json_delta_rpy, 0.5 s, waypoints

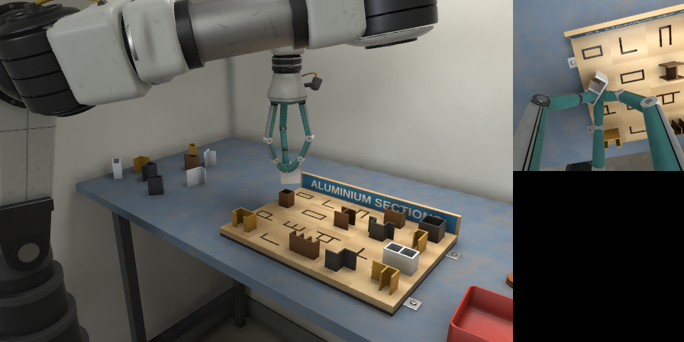R 502 -176 909, 1 0 -100, -64 -77 -1, 0, tips 0 -8 199, 5 3 200, -5 3 199. Base. Camera -139 -729 1217, 66 67 -35, 71 -71 -2

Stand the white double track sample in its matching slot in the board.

{"arm": {"position": {"x": -70.8, "y": -56.4, "z": -5.0}, "rotation": {"roll": -0.3, "pitch": 0.6, "yaw": -42.7}, "thumb": {"thumb_x": 0.0, "thumb_y": 9.1, "thumb_z": -3.1}, "index": {"index_x": -7.0, "index_y": -7.0, "index_z": -4.0}, "middle": {"middle_x": 7.0, "middle_y": -9.0, "middle_z": -4.0}}}
